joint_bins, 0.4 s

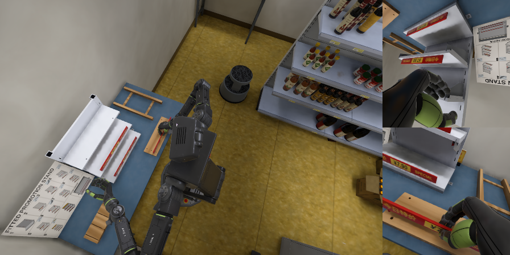R joints 46 70 -101 133 -6 -48 108, 304 -180 87, 0 33 -94, 100 1 0, 1, tips 15 40 124, 24 55 125, 6 55 126, -10 41 57, -22 41 51. L joints 47 99 -72 132 -34 -14 -20, 460 340 356, 98 4 19, -17 67 72, 36, tips 15 -21 124, 21 -72 125, 4 -72 125, -12 -73 121, -27 -74 109. Torso joints 453. Base. Camera -3 243 1394, 8 -40 -91, -93 -37 8

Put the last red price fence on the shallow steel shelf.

164 94 140 124 180 98 110 0 128 128 128 128 128 128 128 128 128 128 129 127 128 128 128 128 128 128 128 128 128 128 96 128 128 128 128 128 128 128 128 128 128 128 128 128 128 128 128 128 128 128
